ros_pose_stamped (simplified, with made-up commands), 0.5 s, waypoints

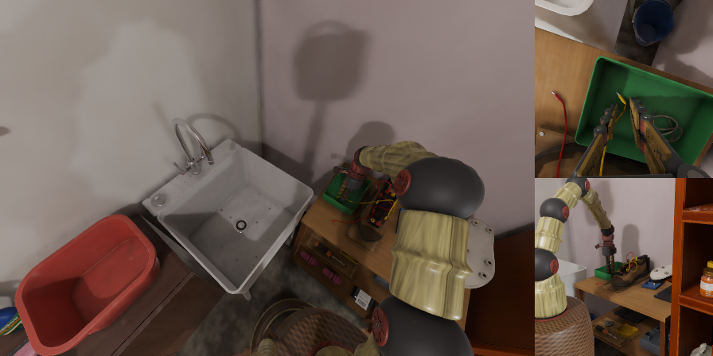R 642 250 31, 0 -1 -100, 94 35 0, 25. Base. Head 39 54. Camera 36 241 841, 46 37 -81, 62 -78 0
pose: {position: {x: 0.6420, y: 0.2504, z: 0.0313}, orientation: {x: 0.569, y: 0.822, z: -0.001, w: 0.003}}
gripper: {position: 0.0252}
base: {forward: 0.0000, left: 0.0000, turn_left: 0.000}
head: {pan: 0.674, tilt: 0.941}

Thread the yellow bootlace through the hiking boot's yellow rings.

pose: {position: {x: 0.6421, y: 0.2507, z: 0.0223}, orientation: {x: 0.556, y: 0.831, z: -0.001, w: 0.003}}
base: {forward: -0.0001, left: 0.0001, turn_left: 0.000}
head: {pan: 0.673, tilt: 0.941}
